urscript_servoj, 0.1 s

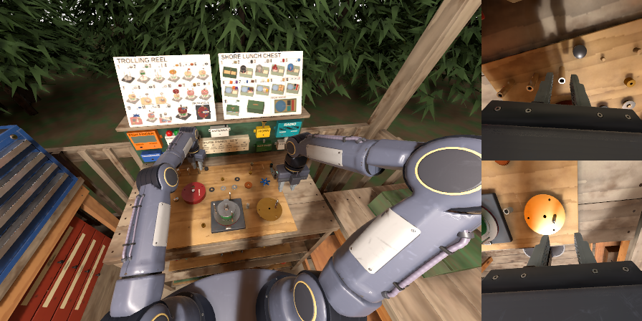R joints 6 15 9 107 -26 61 16, 414 -248 184, 0 0 -100, 0 -100 0, 40. L joints -6 77 0 24 -20 81 -11, 695 143 66, 0 0 -100, -35 -94 0, 27. Torso joints 565. Base. Camera 55 -12 722, 71 -10 -70, -14 -99 0
servoj([0.1117, 0.2674, 0.1619, 1.8720, -0.4521, 1.0679, 0.2802]) # right
rq_move(163) # right
servoj([-0.1046, 1.3499, -0.0002, 0.4177, -0.3490, 1.4208, -0.1871]) # left
rq_move(192) # left
set_torso([0.565])
set_base([0.000, 0.000, 0.0000])

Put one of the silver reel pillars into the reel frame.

servoj([-0.1041, 1.3532, -0.0010, 0.4189, -0.3492, 1.4173, -0.1858]) # left
rq_move(255) # left
set_base([0.000, 0.000, 0.0002])
